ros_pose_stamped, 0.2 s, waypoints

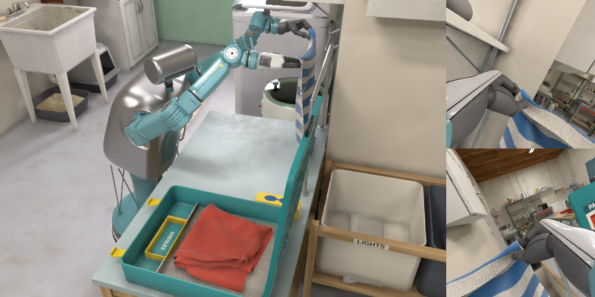R 757 -128 1274, 70 64 -32, 71 -68 20, 0, tips 15 40 125, 21 50 125, 7 50 125. L 757 127 1275, 74 -60 -31, -67 -72 -19, 0, tips 17 -45 122, 21 -55 126, 4 -51 124. Base. Camera 978 -1509 1893, -28 77 -57, 95 32 -4
right_pose: {position: {x: 0.7574, y: -0.1284, z: 1.2744}, orientation: {x: -0.721, y: -0.373, z: -0.564, w: 0.151}}
right_gripper: {position: 0.0000}
right_thumb: {thumb_x: 0.0152, thumb_y: 0.0397, thumb_z: 0.1252}
right_index: {index_x: 0.0214, index_y: 0.0496, index_z: 0.1254}
right_middle: {middle_x: 0.0069, middle_y: 0.0495, middle_z: 0.1251}
left_pose: {position: {x: 0.7567, y: 0.1272, z: 1.2747}, orientation: {x: 0.730, y: -0.347, z: 0.572, w: 0.141}}
left_gripper: {position: 0.0000}
left_thumb: {thumb_x: 0.0166, thumb_y: -0.0451, thumb_z: 0.1224}
left_index: {index_x: 0.0210, index_y: -0.0551, index_z: 0.1257}
left_middle: {middle_x: 0.0041, middle_y: -0.0505, middle_z: 0.1236}
base: {forward: 0.0000, left: 0.0000, turn_left: 0.000}

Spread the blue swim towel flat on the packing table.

right_pose: {position: {x: 0.7378, y: -0.1285, z: 1.2516}, orientation: {x: -0.738, y: -0.369, z: -0.541, w: 0.162}}
right_thumb: {thumb_x: 0.0197, thumb_y: 0.0785, thumb_z: 0.1039}
right_index: {index_x: 0.0184, index_y: 0.0248, index_z: 0.1121}
right_middle: {middle_x: 0.0049, middle_y: 0.0374, middle_z: 0.1183}
left_pose: {position: {x: 0.7371, y: 0.1271, z: 1.2509}, orientation: {x: 0.749, y: -0.341, z: 0.546, w: 0.154}}
left_thumb: {thumb_x: 0.0202, thumb_y: -0.0731, thumb_z: 0.1070}
left_index: {index_x: 0.0191, index_y: -0.0310, index_z: 0.1134}
left_middle: {middle_x: 0.0046, middle_y: -0.0434, middle_z: 0.1193}
base: {forward: 0.0000, left: -0.0002, turn_left: 0.000}
